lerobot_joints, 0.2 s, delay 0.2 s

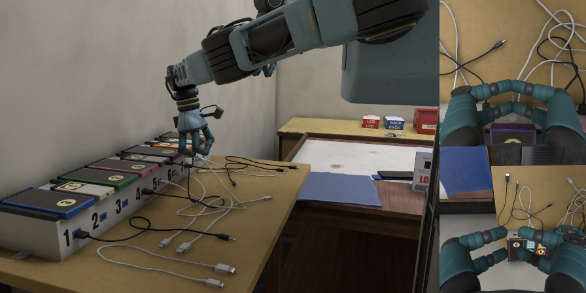R joints 76 83 -60 128 96 -101 -45, 375 -315 1125, 7 0 -100, 0 100 0, 13, tips 19 -14 109, 19 15 109, -19 15 109, -19 -15 109. L joints 72 -18 -84 32 80 -89 -40, 480 -92 927, -20 0 -98, -1 100 0, 0, tips 19 3 109, 19 -6 110, -19 -5 109, -19 6 109. Torso joints 783. Base. Camera 79 779 1199, 36 -90 -24, -93 -37 -1
{"right_j1.pos": 76.1, "right_j2.pos": 82.8, "right_j3.pos": -60.2, "right_j4.pos": 128.0, "right_j5.pos": 95.6, "right_j6.pos": -100.5, "right_j7.pos": -45.1, "right_grip.pos": 11, "right_thumb_x.pos": 18.6, "right_thumb_y.pos": -14.4, "right_thumb_z.pos": 109.0, "right_index_x.pos": 18.6, "right_index_y.pos": 14.6, "right_index_z.pos": 109.2, "right_middle_x.pos": -18.6, "right_middle_y.pos": 14.8, "right_middle_z.pos": 109.0, "right_ring_x.pos": -18.6, "right_ring_y.pos": -14.7, "right_ring_z.pos": 108.9, "left_j1.pos": 72.2, "left_j2.pos": -18.0, "left_j3.pos": -84.1, "left_j4.pos": 32.0, "left_j5.pos": 80.5, "left_j6.pos": -88.8, "left_j7.pos": -39.8, "left_grip.pos": 0, "left_thumb_x.pos": 18.6, "left_thumb_y.pos": 3.0, "left_thumb_z.pos": 109.1, "left_index_x.pos": 18.6, "left_index_y.pos": -6.1, "left_index_z.pos": 109.8, "left_middle_x.pos": -18.6, "left_middle_y.pos": -4.7, "left_middle_z.pos": 108.7, "left_ring_x.pos": -18.6, "left_ring_y.pos": 6.0, "left_ring_z.pos": 108.7, "t1.pos": 782.5, "forward.pos": 0.0, "left.pos": 0.0, "turn_left.pos": 0.0}

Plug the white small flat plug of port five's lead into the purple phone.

{"right_j1.pos": 76.1, "right_j2.pos": 82.8, "right_j3.pos": -60.2, "right_j4.pos": 128.0, "right_j5.pos": 95.6, "right_j6.pos": -100.5, "right_j7.pos": -45.1, "right_grip.pos": 12, "right_thumb_x.pos": 18.6, "right_thumb_y.pos": -14.6, "right_thumb_z.pos": 109.1, "right_index_x.pos": 18.6, "right_index_y.pos": 14.1, "right_index_z.pos": 109.0, "right_middle_x.pos": -18.6, "right_middle_y.pos": 15.0, "right_middle_z.pos": 109.1, "right_ring_x.pos": -18.6, "right_ring_y.pos": -14.1, "right_ring_z.pos": 109.0, "left_j1.pos": 71.9, "left_j2.pos": -16.1, "left_j3.pos": -83.1, "left_j4.pos": 33.9, "left_j5.pos": 80.8, "left_j6.pos": -87.6, "left_j7.pos": -40.5, "left_grip.pos": 0, "left_thumb_x.pos": 18.6, "left_thumb_y.pos": -11.0, "left_thumb_z.pos": 96.2, "left_index_x.pos": 18.6, "left_index_y.pos": 14.9, "left_index_z.pos": 88.8, "left_middle_x.pos": -18.6, "left_middle_y.pos": 13.3, "left_middle_z.pos": 89.6, "left_ring_x.pos": -18.6, "left_ring_y.pos": -12.9, "left_ring_z.pos": 89.6, "t1.pos": 782.5, "forward.pos": 0.2, "left.pos": 0.0, "turn_left.pos": 0.0}
